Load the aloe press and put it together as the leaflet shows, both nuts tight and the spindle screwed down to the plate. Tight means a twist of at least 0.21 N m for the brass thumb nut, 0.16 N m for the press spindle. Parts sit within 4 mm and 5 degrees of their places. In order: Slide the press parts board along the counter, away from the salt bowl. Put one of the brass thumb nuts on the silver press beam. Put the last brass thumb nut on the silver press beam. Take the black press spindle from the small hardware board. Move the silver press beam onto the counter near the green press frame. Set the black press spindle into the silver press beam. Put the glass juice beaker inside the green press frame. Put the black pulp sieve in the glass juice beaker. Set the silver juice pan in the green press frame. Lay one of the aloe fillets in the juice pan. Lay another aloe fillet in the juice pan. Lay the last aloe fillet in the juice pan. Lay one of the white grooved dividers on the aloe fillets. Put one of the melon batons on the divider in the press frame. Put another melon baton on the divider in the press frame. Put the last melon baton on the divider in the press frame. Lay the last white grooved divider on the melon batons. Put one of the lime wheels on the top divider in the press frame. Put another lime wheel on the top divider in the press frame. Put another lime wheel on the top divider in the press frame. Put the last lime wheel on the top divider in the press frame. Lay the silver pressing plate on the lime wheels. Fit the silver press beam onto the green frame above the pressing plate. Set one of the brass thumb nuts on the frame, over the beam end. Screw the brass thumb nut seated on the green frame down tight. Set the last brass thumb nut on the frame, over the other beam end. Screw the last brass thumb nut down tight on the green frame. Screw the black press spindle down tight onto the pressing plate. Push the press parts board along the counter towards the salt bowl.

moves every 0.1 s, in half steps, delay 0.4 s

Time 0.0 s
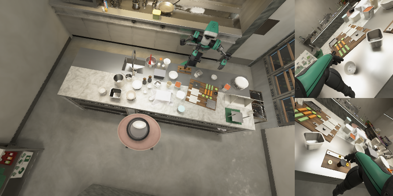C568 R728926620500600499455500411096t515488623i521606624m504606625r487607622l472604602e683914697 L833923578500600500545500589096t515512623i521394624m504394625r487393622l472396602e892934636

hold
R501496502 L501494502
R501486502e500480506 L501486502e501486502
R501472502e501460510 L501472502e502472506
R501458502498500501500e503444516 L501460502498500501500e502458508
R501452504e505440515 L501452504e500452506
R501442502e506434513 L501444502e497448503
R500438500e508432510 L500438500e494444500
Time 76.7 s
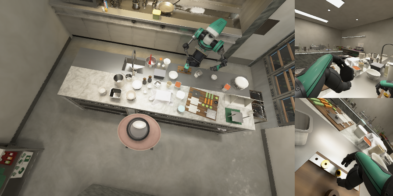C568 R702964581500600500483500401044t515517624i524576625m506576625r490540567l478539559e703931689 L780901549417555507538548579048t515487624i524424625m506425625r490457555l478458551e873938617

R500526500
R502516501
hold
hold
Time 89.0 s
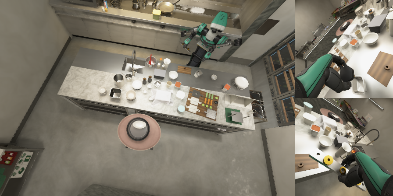C568 R679884640500600500421500439026t515527625i523568625m506568625r490543556l478542550e681888720 L744883578500600500557500582048t515487625i524424626m506425626r490457555l478458551e843817603

hold
B502497495
B506493485
B511486473
B515480462
B519474451
B523469440
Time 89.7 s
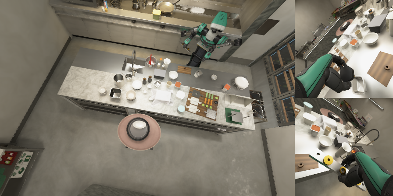C568 R679884640500600500421500439026t515527625i523568625m506568625r490543556l478542550e680888720 L744883578499600500557500582048t515487625i524424626m506425626r490457555l478458551e842817603

L496498504499500498500 B526464432
B528460425
B529457420
B531455416
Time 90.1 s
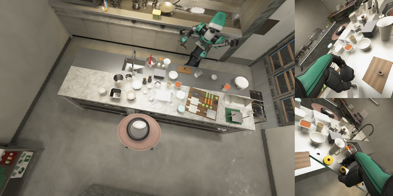C568 R666884652499600500415500447026t515527625i523568625m506568625r490543556l478542550e675888732 L724883584499600500565500576048t515487625i524424626m506425626r490457555l478458551e824817600

B531454414
B531455414
B531456417
B530458421
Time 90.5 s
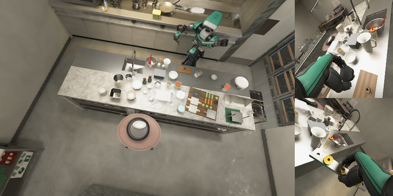C568 R641884682500600500406500466026t515527625i523568625m506568625r490543556l478542550e666888759 L684884603500600500579500561048t515487625i524424626m506425626r490457555l478458551e786817599

B528461427
B525465434
B522470443
B518475452
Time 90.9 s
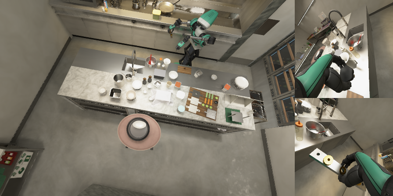C568 R620884723500600500401500489026t515527625i523568625m506568625r490543556l478542550e663888791 L644884636500600500591500541048t515487625i524424626m506425626r490457555l478458551e742817607

Rt503534486m500484494 B514481464
B510487476
B505494488
B502499496
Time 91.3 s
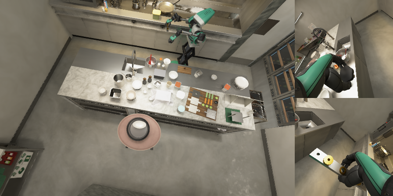C568 R611884759500600500400500508026t515527625i523568625m506568625r490543556l478542550e667888816 L618884669500600500597500523048t515487625i524424626m506425626r490457555l478458551e709817621

B504500499
B508499499
B512498498
R491500505501500498500 B515498497
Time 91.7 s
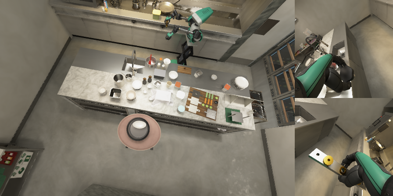C568 R610884774500600500401500515026t514527624i524568625m506568625r490543556l478542550e669888827 L610883683500600500599500516048t515487625i524424626m506425626r490457555l478458551e697817629

R493500506 B519497496
B522497495
B525496495
B528496494
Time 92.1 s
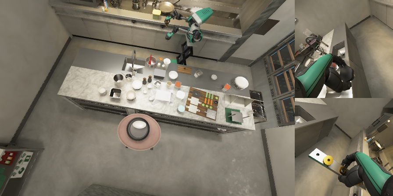C568 R609883773499600500401499516026t514527625i524568625m506568625r490543556l478542550e667888827 L609883683500600500599500515048t515487625i524424626m506425626r490457555l478458551e694817629

B532496493
B535496492
Lt502477496m499512496 B537495492
B539494491
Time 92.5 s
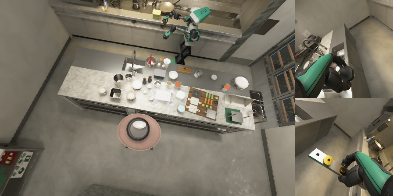C568 R600884776500600501401500517026t514527624i524568625m506568625r490543556l478542550e660888829 L599883686500600500599500514048t515487625i524424626m506425626r490457555l478458551e684817631

B541493490
B543493490
B544493490
B545494490
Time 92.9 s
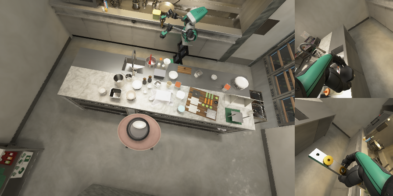C568 R588884781500600501402500519026t514527624i524568625m506568625r490543556l478542550e648888832 L584883690500600500599500512048t515487625i524424626m506425626r490457555l478458551e669817634

B545493490
B546493490
B547493490
B546494489
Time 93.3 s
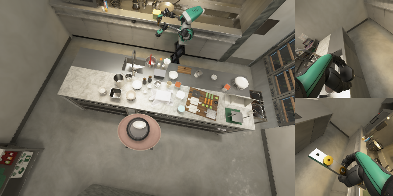C568 R572884787500600501402500522026t514527624i524568625m506568625r490543556l478542550e634888837 L567883697500600500600500509048t515487625i524424626m505426625r490457555l478458551e649817638

B545493489
B545493490
B544493491
B542494491
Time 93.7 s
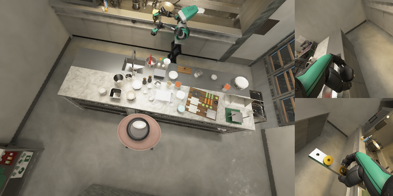C568 R555884794500600501403500524026t514527624i524568625m506568625r490543556l478542550e619888842 L547883705500600500600500506048t515487625i524424626m505426625r490457555l478458551e628817643

B540494491
Lt500477496i499511498m500511497 B539495491
B536495491
B534495492
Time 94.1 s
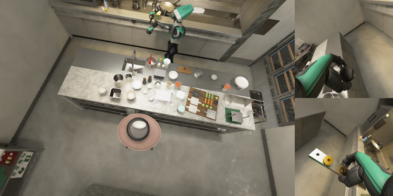C568 R541884801500600501404500527026t514527624i524568625m506568625r490543556l478542550e604888848 L531883712500600500600500504048t515487625i524424626m505426625r490457555l478458551e608817649

B531495493
Rt505534486 B528496494
B525497495
B522497495
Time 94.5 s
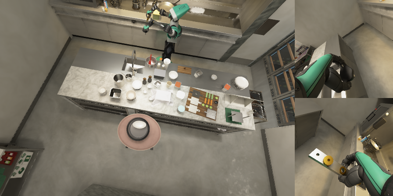C568 R525884809500600501404500530026t514527624i524568625m506568625r490543556l478542550e591888853 L512884720500600500600500501048t514487624i524424625m505425626r490457555l478458551e590817654

B518497496
B514498497
B511499498
B507499498
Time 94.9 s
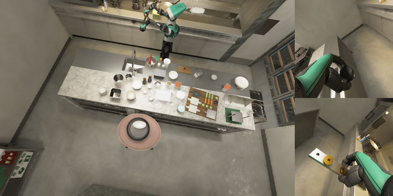C568 R515884814500600500405500531026t515527625i524568625m506568625r490543556l478542550e582888858 L500884726500600500600500499048t514487624i524424625m505425626r490457555l478458551e577817658

hold
hold
B502500500
B503500500
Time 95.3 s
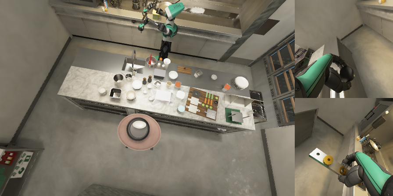C568 R510884817500600500405500532026t515527625i524568625m506568625r490543556l478542550e577888860 L494884728500600500600500498048t514487624i524424625m505425626r490457555l478458551e570817660

B505500500
B506500500
B508500500
B508500500
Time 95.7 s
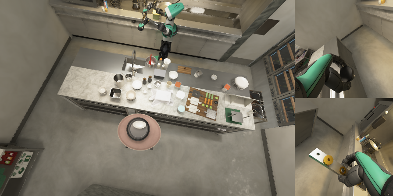C568 R509884818500600501405500532026t515527625i524568625m506568625r490543556l478542550e576888860 L494883729500600500600500498048t514487624i524424625m505425626r490457555l478458551e569817661

B510500500
B511500500
B513500500
B514500500
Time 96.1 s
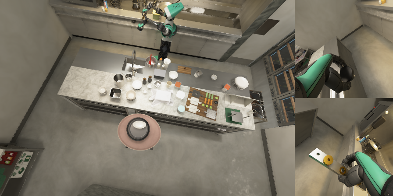C568 R507884818500600501405500532026t515527625i524568625m506568625r490543556l478542550e574888861 L491883729500600500600500498048t514487624i524424625m505425626r490457555l478458551e567817661

B516500500
B517500500
Lt502477497i499512498 B518500500
B519500500
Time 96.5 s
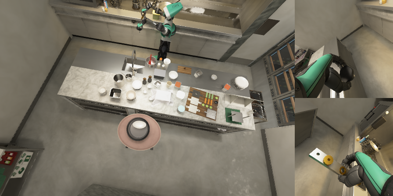C568 R503884819500600501405500532026t515527625i524568625m506568625r490543556l478542550e570888861 L487883730500600500600500498048t514487624i524424625m505425626r490457555l478458551e563817662

B521500499
B523500499
B524500500
B524500500
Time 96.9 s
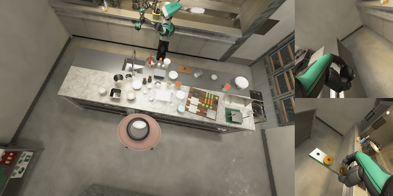C568 R496884820500600501405500532026t515527625i524568625m506568625r490543556l478542550e563888863 L480883731500600500600500498048t514487625i524424625m505425626r490457555l478458551e556817663

B525500500
B527500500
B529500500
B530500500
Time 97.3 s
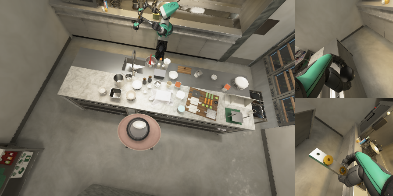C568 R488884822500600501405500532026t515527625i524568625m506568625r490543556l478542550e555888864 L472883733500600500600500498048t514487625i525424625m505425626r490457555l478458551e547817665

B530500500
B531500500
B533500499
B534500499
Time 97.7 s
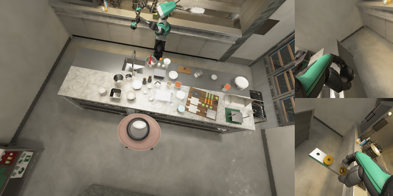C568 R477884823500600501405500532026t515527625i524568625m506568625r490543556l478542550e544888866 L462883735500600500600500498048t514487625i525424625m505425626r490457555l478458551e537817667

B535500500
B535500500
B537500500
B537500499
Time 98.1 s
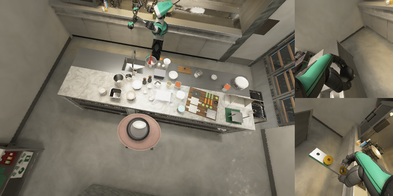C568 R466884825500600501405500532026t515527625i524568625m506568625r490543556l478542550e532888868 L450883737500600500600500498048t514487625i525424625m505425626r490457555l478458551e524817669

B539500500
B539500500
B540500500
Lt503477496i498512498 B541500499
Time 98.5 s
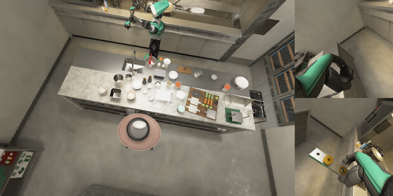C568 R451884828500600501405500533026t515527625i524568625m506568625r490543556l478542550e518888871 L435883740500600500600500498048t514487625i525424625m505425626r490457555l478458551e510817671

B542500500
B543500500
B543500500
B544500499
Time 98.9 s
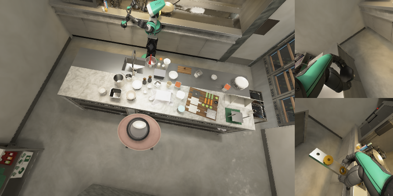C568 R435884831500600501405500533026t515527625i524568625m506568625r490543556l478542550e503888873 L419883742500600500600500498048t514487625i525424625m505425626r490457555l478458551e495817674

B544500500
B545500500
B545500500
B546500499
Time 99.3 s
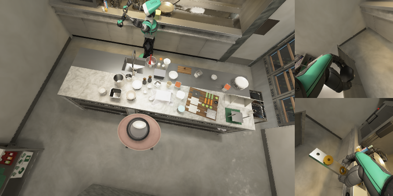C568 R418884834500600501406500533026t515527625i524568625m506568625r490543556l478542550e486888877 L403883746500600500600500498048t515487625i524424625m505426626r490457555l478458551e478817677

B547500499
Lt500477496m501511497 B547500499
B547500500
Rt503534487i498481494 B548500500
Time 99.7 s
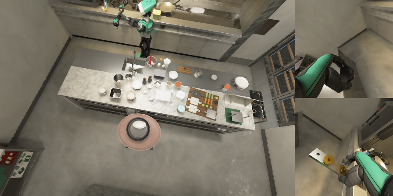C568 R401884837500600501406500533026t515527625i524568625m506568625r490543556l478542550e468888880 L385883749500600500600500497048t516487625i524424625m505426626r490457555l478458551e460817680

B548500500
B548500499
B548500500
B549500500
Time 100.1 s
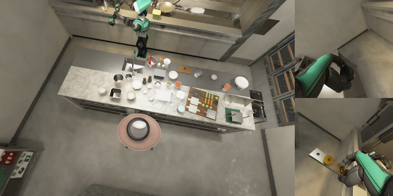C568 R382884841500600501406500533026t515527625i524568625m506568625r490543556l478542550e450888883 L366883752500600500600500497048t515487625i524424625m506425626r490457555l478458551e441817684

B549500500
B549500499
B549500499
B549500500
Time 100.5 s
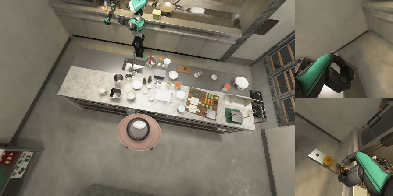C568 R363884845500600501406500533026t514527625i524568625m506568625r490543556l478542550e431888887 L347883756500600500600500497048t514487625i524424625m507425626r490457555l478458551e422817687

B549500500
B549500500
Rt505534486i497482494 B549500499
Lt503477496 B548500500
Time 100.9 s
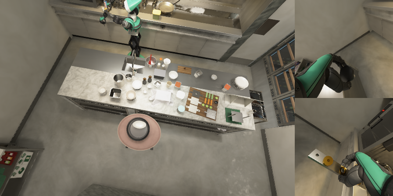C568 R344884848500600501406500533026t514527625i524568625m506568625r490543556l478542550e412888890 L328883760500600500600500497048t514487625i524424625m507425626r490457555l478458551e403817691

B548500500
B548500500
B548500499
B548500499
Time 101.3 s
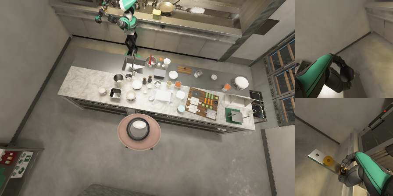C568 R325884852500600501406500533026t514527625i524568625m506568625r490543556l478542550e392888894 L308883763500600500600500497048t514487625i524424625m507425626r490457555l478458551e383817695

B548500499
B547500500
B546500500
B546500500
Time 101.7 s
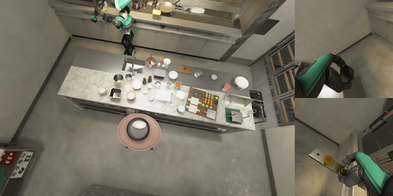C568 R306884856500600501406500533026t515527625i523568625m506568625r490543556l478542550e374888897 L289883767500600500600500497048t515487625i524424625m507425626r490457555l478458551e364817698

B545500499
B545500500
B544500500
B544500500
